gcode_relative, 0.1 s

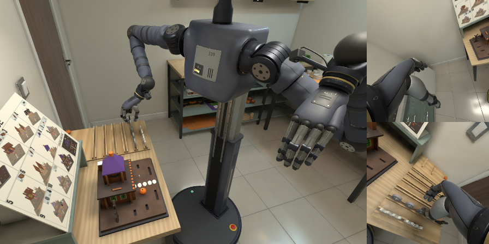R 274 -360 137, 0 0 -100, 91 -41 0, 22, tips 15 28 125, 23 65 126, 6 65 125, -10 40 66, -21 39 60. L 287 426 448, 0 0 -100, -100 0 0, 96, tips 15 12 123, 21 -106 124, 4 -106 125, -13 -107 122, -28 -104 102. Base. Camera 720 514 731, -58 -61 -54, -73 68 3

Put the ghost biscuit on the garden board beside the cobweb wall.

T1 G91 G1 X-9.9 Y-23.2 Z-6.3 A0.0 B0.0 C0.0 S22.2
